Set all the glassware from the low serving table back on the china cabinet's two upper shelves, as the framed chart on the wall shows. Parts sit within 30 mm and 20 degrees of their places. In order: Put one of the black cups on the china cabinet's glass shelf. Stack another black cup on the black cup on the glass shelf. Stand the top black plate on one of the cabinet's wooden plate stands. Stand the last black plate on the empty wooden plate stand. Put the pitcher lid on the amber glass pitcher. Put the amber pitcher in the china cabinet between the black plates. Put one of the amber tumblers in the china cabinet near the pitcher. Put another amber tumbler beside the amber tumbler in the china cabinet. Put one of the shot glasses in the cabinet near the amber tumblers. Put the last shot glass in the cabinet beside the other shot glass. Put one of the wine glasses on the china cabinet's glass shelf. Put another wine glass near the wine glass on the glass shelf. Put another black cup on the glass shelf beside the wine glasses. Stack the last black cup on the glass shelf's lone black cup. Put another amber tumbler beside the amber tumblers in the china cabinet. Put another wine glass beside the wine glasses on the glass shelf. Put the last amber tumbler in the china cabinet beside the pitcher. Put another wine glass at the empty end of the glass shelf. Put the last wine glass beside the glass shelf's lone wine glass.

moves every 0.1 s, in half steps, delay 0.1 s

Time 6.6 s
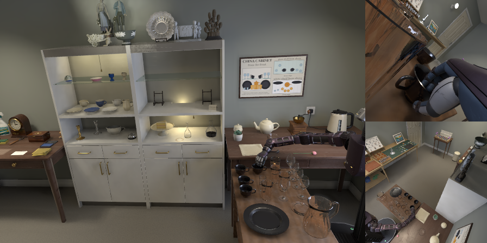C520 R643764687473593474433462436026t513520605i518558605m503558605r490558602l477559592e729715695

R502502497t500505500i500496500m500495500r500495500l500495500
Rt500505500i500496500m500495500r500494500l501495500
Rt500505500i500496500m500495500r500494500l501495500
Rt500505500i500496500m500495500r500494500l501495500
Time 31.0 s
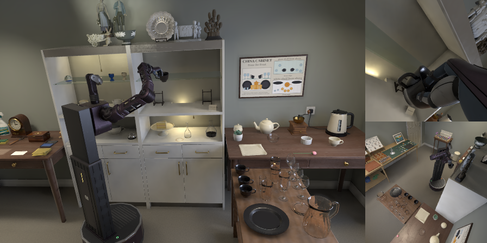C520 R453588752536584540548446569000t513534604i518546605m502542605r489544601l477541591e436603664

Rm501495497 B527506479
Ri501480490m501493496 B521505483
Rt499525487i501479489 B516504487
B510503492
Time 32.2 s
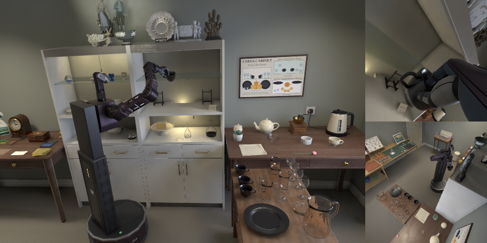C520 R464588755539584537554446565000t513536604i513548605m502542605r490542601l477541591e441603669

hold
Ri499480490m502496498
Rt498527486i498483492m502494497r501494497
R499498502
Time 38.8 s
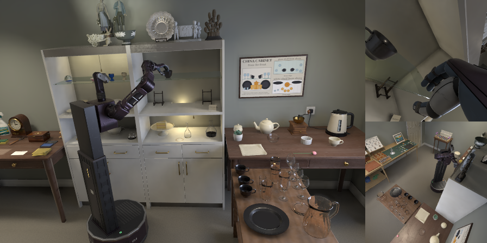C520 R462585776551580533554441560028t512519604i517559605m503560605r490560602l477561591e435589685

hold
hold
B504498497
B512493493
B521488488
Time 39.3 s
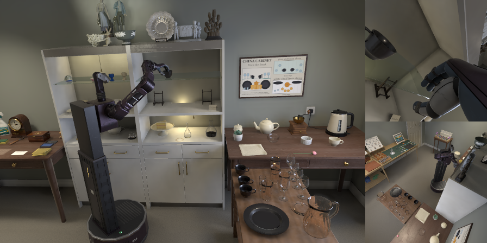C520 R463584775551580533554441560028t512519604i517559605m503560605r490560602l477561591e435589685

B530483483
B537479479
B543475475
B549471471
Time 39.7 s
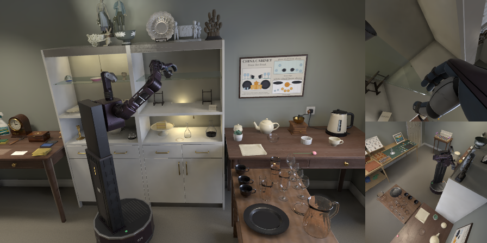C520 R482585772552580530557441557028t512519604i517559605m503560605r490560602l477561591e447589683

B554468468
B557466466
B560464465
B560464465
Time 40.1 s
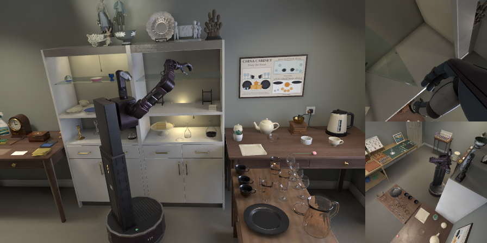C520 R515585763555580525563441551028t512519604i517559605m503560605r490560602l477561591e470589678

B560464465
B557466466
B555468467
B551470470
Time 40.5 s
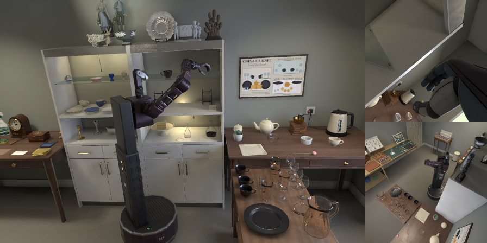C520 R549585751557580519568441544028t512519604i517559605m503560605r490560602l477561591e496589671

B545474474
B539477477
B532482481
B524486486
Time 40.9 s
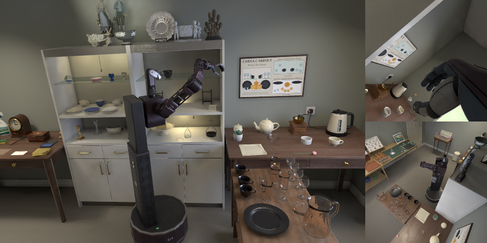C520 R573585739558580514571441539028t512519604i517559605m503560605r490560602l477561591e515589663

B515491491
B507496496
hold
hold
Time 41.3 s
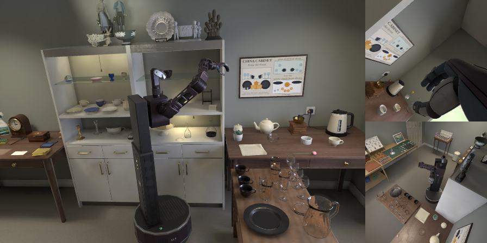C520 R580585735559580513572441538028t512519604i517559605m503560605r490560602l477561591e522589660

hold
hold
hold
hold
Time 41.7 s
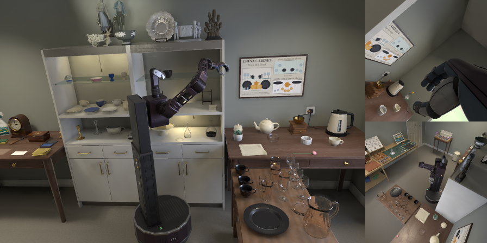C520 R579585735559580513572441538028t512519604i517559605m503560605r490560602l477561591e522589660

hold
hold
hold
hold
R499520486502506501500i500501500l500501500
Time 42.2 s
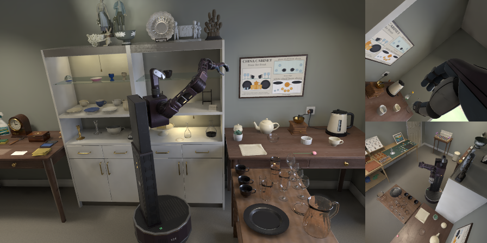C520 R579585735559580513572441538028t512519604i517559605m503560605r490560602l477561591e522589660

R503544467502512501500t500499500m500501500r500501500l500502500
R507574444502520504500e493520452
R511592430504524505500t500498500i500502500m500502500r500502500l500502500e486520445
R513606419503528506500e485524442
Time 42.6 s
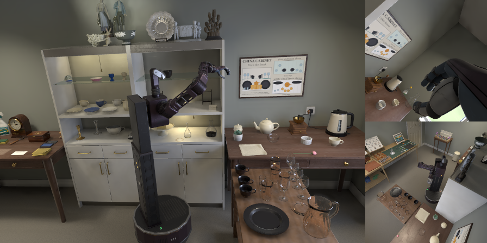C520 R580593729559580510575441531029t512518604i517560605m503560605r490561602l477563591e522592654

R519612416503530506500t500498500i500502500m500502500r500502500l500502500e491530448
R526614416505532508500l500501500e500540453
R534614418505532508500t500498500i500502500m500502500l500502500e507552460
R537614417503532506500r500501500l500501500e511558465
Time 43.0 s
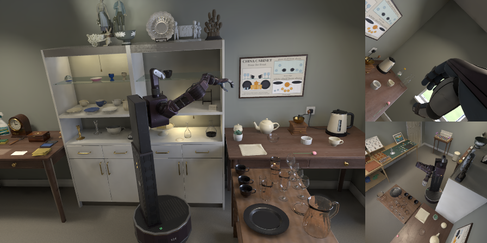C520 R585615712557582501581444514033t512517604i517562605m503562605r490563602l477565591e520598644

R538614416503530506500t500498500m500502500r500502500l500502500e509560466
R531612416504528505500i500501500e504558465
R524614416504528505500t500498500i500501500
R514618418504528505500i500501500
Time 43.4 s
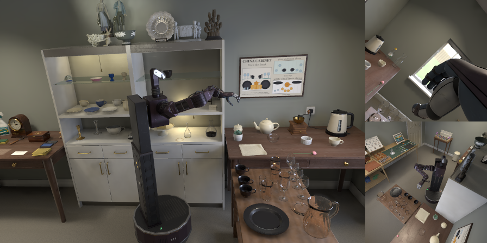C520 R592638695552585492585447495037t512515604i517564605m503564605r490565602l477566592e522610637

R509620417504528505500i500501500m500501500r500501500l500501500
R500620417504526505500i500501500
R491618416504526505500t501499500i500501500
R483616415503528506500
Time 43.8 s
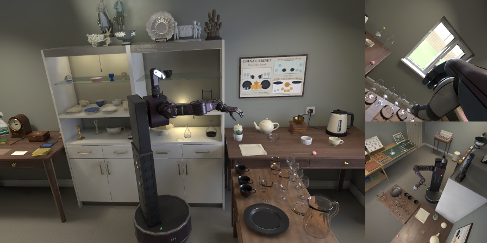C520 R594662678547587486584450477039t512514604i517565605m503565605r490566602l477567592e521622631

R474614415503528506500
R466614415504528505500e483534481
R464612416504528505500
R465610417504528505500e489538487
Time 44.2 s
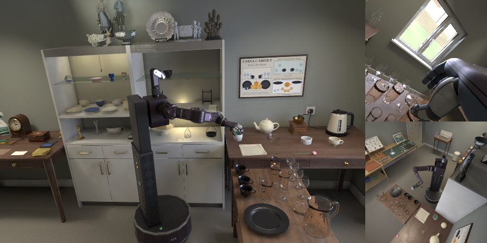C520 R590685660540589480580455460040t513513604i517566605m503565605r490566602l477567592e518632625

R469614414503530506500
R476614414503530506500
R483614415503528506500
R492616423504526505500e511552516
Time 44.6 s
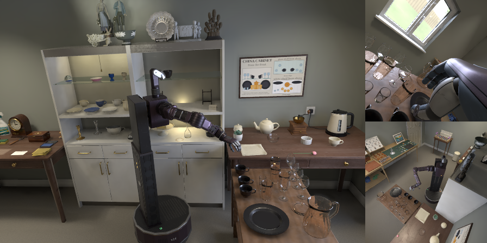C520 R584708642533591475571459443040t513513604i517566605m503565605r490566602l477567592e517639624

R498616432502522504500e510570518
R503614444502514504500
R511606458502508501500
R512584475e518556536
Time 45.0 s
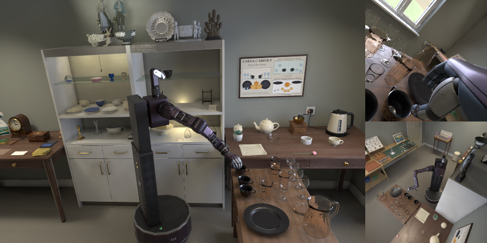C520 R583732628526593472563462433040t513513604i517566605m503565605r490566602l477567592e520650629

R511560486500502500500
R506530494
R502510501
hold
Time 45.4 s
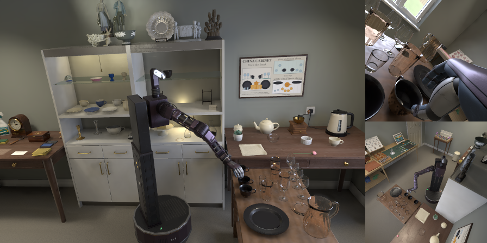C520 R585745623525593472562462431040t513513604i517566605m503565605r490566602l477567592e523659635

hold
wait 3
R501498503
hold
hold
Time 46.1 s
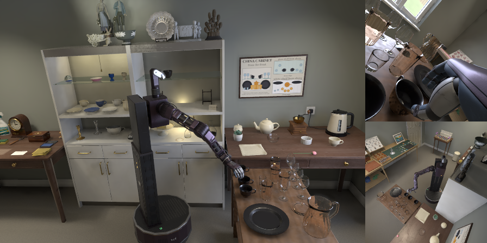C520 R585746624525593472562462431040t513513604i517566605m503565605r490566602l477567592e523659635

hold
R502518497
R507538492
R508554491
R509558489t500505500i500495500m500495500r500495500l500494500
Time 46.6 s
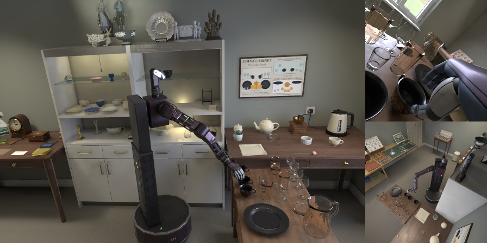C520 R586749623525593472562462431040t513513604i517566605m503565605r490566602l477567592e524662637

R506554490
R504546493l500494500
R503540495t500504500i500496500m500496500r500495500l500494500
R502534497t500503500i500496500m500496500l500495500
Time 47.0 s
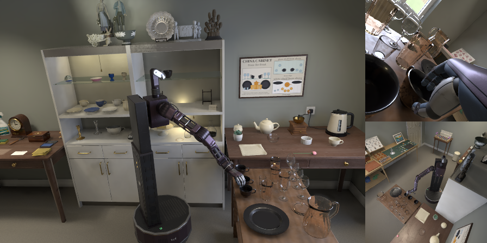C520 R588760621525593472562463431032t513517604i517561605m503561605r490561602l476562592e524673645

R501520498t500503500i500496500m500496500r500496500l501495500
Rt500504500i500496500m500496500r500496500l501495500
Ri500496500m500496500r500496500l501495500
Rt499504500i500496500m500496500r500496500l501495500
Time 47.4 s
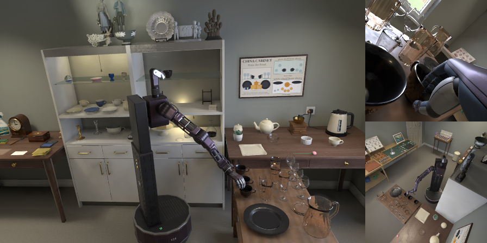C520 R588764620525592471562462431024t513520604i517556605m503556605r490557602l476557592e523678649

Rt499504500i500496500m500496500r500496500l502495500
Rt500504500i500496500m500496500r500496500l502495500
Rt500504500i500495500m500496500r500496500l503494500
Rt500504500i500495500m500495500r500495500l503494500
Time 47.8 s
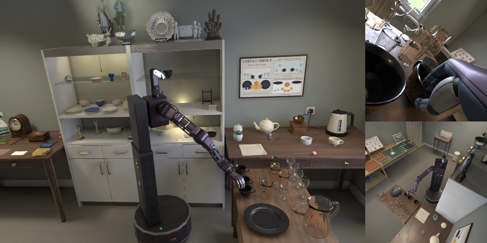C520 R588764620525592471562462431014t512525604i517552605m503552605r490552602l474552592e523678649

Rt500504500i500495500m500495500r500495500l501501500
Rt500504500i500495500m500495500r500495500
Rt500504500i500495500m500495500r500495500
Rt500501500i500498500m501500500r500495500l500499500
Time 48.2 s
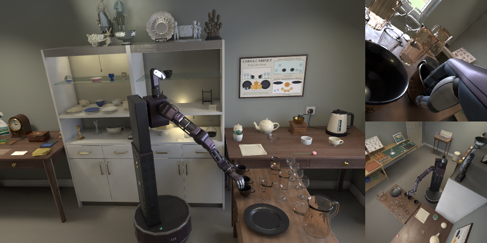C520 R588765620525593472562462431005t513529604i517547606m503546605r490546602l477550592e523679649

Rt501513495i500493497m501498498
Rt503525488i499487493m501496497r500496498
Rt505532482i499483491m500493496r501495498l500498499
Rt503523489i499486493m500497498
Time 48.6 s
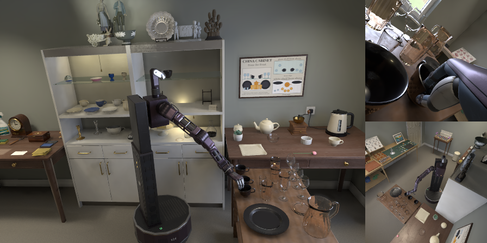C520 R589765620525593472562462431000t513531604i518545606m504543604r489543603l477550592e523679649

Rt502519492i500486494r501496498
R499484502t501519492
R499458502t499521491i495487494m500499500l499501500e509454468
R501424498e508420447
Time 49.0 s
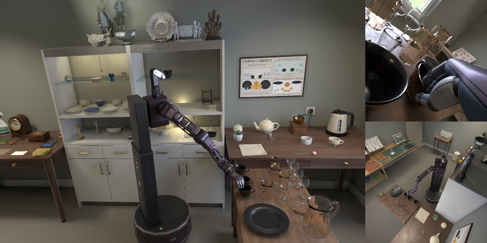C520 R588764620525593472562463431000t516531604i522544605m504542603r490543603l478548591e523678649

R498394499t499524488i495486493m500498500l499500500e499404430
R496374502501498498500t501525487i499483492m500496498r501495498e485402419
R495368509501496498500t501527485i501481490m500494497e470406422
R492368518501490498500e457418428
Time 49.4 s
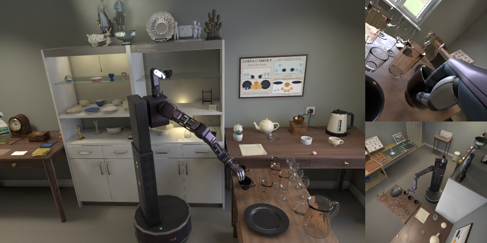C520 R589746620525593472562462431000t515534603i517546605m504543604r490543602l477549591e523660636

R487366534500480496500r500494497
R477370554501468494500t499526486
R472378574502456492500
R473382586502448489500
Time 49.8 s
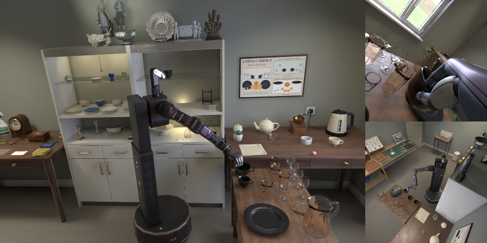C520 R586720626531592477569462439000t515534603i516546605m503541603r490541602l477549591e513646622

R480380593503444488500
R493378591503442488500e436484467
R507374587503440488500e445490475
R515372581503442488500t498525486i500480490e459496483
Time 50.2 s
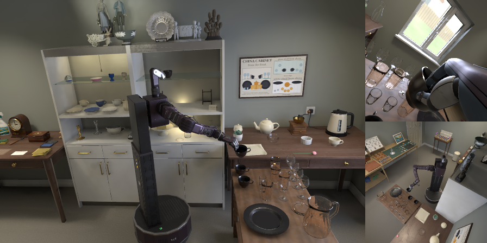C520 R583697644543590492584457466000t515534603i516546605m503541603r489541601l477549591e499640613

R523370576503444488500
R518368576503446488500
R508366577502450489500
R491366578502454489500t497526486i498481491
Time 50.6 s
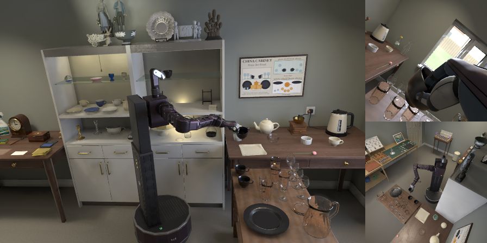C520 R586673660548587511587451499000t515533603i518546605m503541603r489541602l477549591e494639611

R477368579503458490500
R467372580502464492500
R462374580502466492500
R456378583502466492500t496526486i498481490m501495497
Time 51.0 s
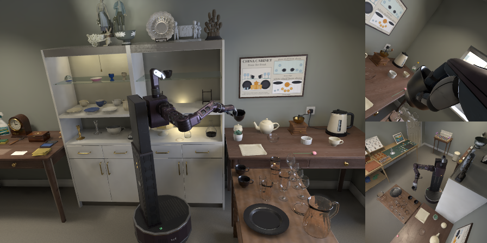C520 R583647675548584526581446522000t515533603i518546605m503541603r489542602l477549591e497637612

R451384583502466492500
R442390587502464492500
R434396589502464492500
R425406593501464494500e547466535
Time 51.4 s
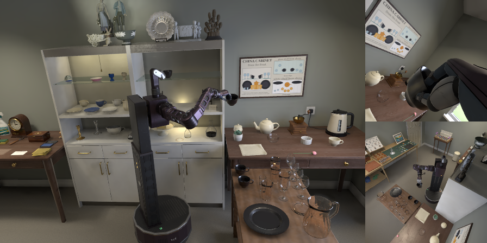C520 R573623692545581538571442540000t514533603i517546605m503541603r489542602l477549591e505634616

R418414596503464495500e544460535
R411424596504464493500t495526486r502494497e539458537
R406434596502464492500
R402438595502462492500
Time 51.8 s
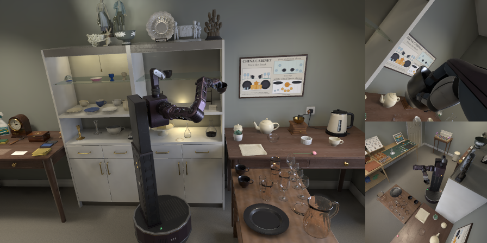C520 R557606710537579549557439555000t514533603i517546605m503541603r489542602l477549591e515626624

R401440597502460492500r501495498
R400442599504460493500
R400442599502458492500
R401442597502456492500e533446575
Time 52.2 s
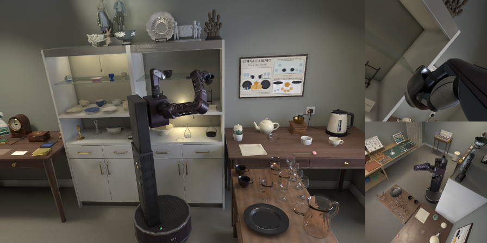C520 R538594730527576559537436567000t514533603i517545605m503542603r490542602l477549591e524617636

R399440596503454490500e528446582
R403444594505454491500e525452587
R411448589505454491500t494525486r500494497e522460592
R426456575504462493500
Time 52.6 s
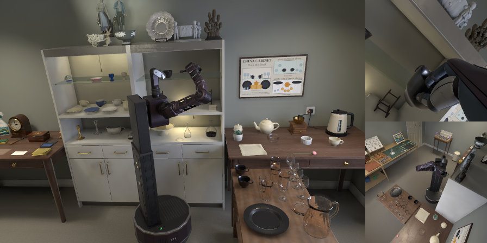C520 R518583749512575566512433574000t514533603i517545605m503542603r490542602l477549591e530606653

R444468555503472495500
R465480533502482497500
R483490513
hold
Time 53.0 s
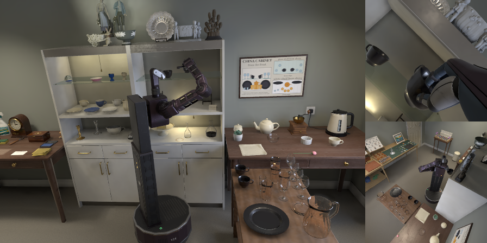C520 R506576760501573568494432573000t513533603i517545605m503542603r489542602l477549591e532600667

Rr502493496
hold
hold
Rr501495497
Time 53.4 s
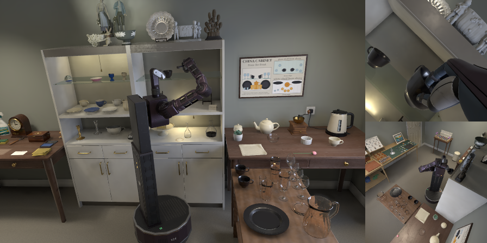C520 R505576760500573568493432573000t513533603i517545605m503542603r490542602l477549591e532600667

R496500502
R496500502
R496500502
R496500502
